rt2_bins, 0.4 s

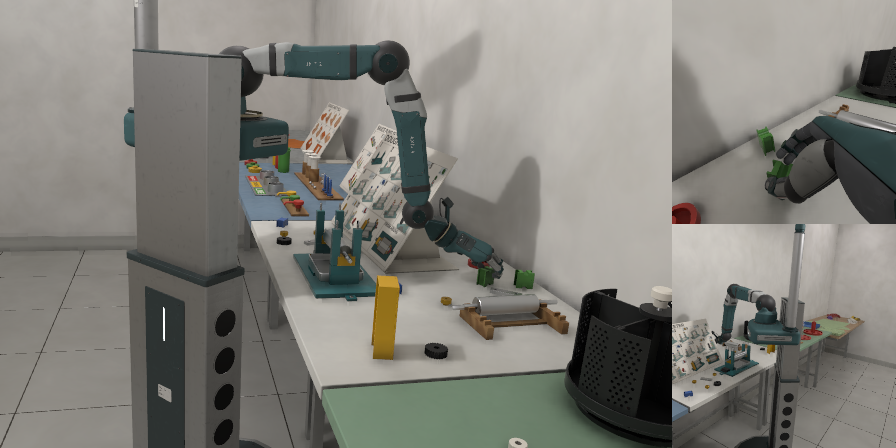R 432 -509 893, 69 -13 -71, -18 -98 0, 30, tips 15 25 124, 21 70 125, 4 71 125. Base. Camera -1015 -1058 1389, 79 56 -26, 59 -81 6

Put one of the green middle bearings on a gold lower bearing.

0 128 128 126 128 128 128 187 128 130 128 128 124 128 128 124 128 128 128 128
